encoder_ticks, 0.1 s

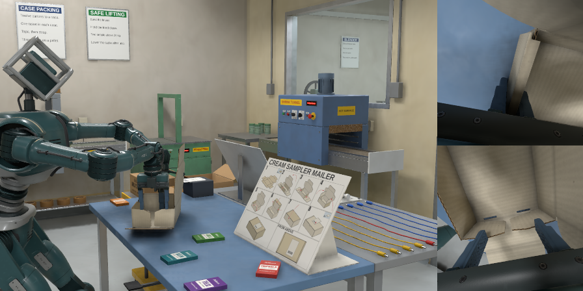R joints 79 23 -84 91 79 -92 -17, 473 -66 885, 2 0 -100, 100 -10 2, 81. L joints 88 35 -107 90 88 -72 49, 493 170 825, 1 0 -100, -11 -99 0, 12. Torso joints 363. Base. Camera 573 -1798 1327, 8 99 -13, 100 -8 -1
2950,2314,1093,3086,2951,1004,1851,81,3051,2450,834,3070,3054,1228,2603,12,363,0,0,2048

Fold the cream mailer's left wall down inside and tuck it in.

2943,2312,1088,3077,2952,1006,1846,81,3040,2447,829,3058,3052,1236,2594,8,361,0,0,2048
